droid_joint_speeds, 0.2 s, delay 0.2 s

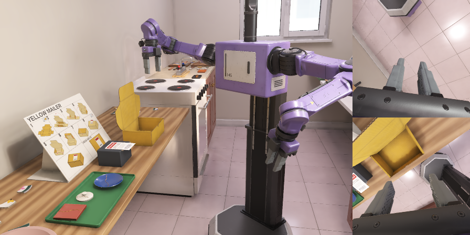R joints 125 76 79 116 -20 -137 -10, 403 -331 1194, 1 0 -100, -97 -23 -1, 70. L joints 77 83 89 92 -44 -92 22, 438 439 949, -6 -34 -94, 17 93 -34, 29. Torso joints 824. Base. Camera 1286 1020 1439, -57 -76 -30, -79 61 -5

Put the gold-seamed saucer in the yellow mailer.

[0.04, 0.05, 0.00, 0.06, 0.04, -0.04, 0.04, 0.26, 0.01, 0.06, 0.01, 0.06, -0.01, 0.01, 0.00, 0.69, 0.000, 0.244, 0.000, 0.00]
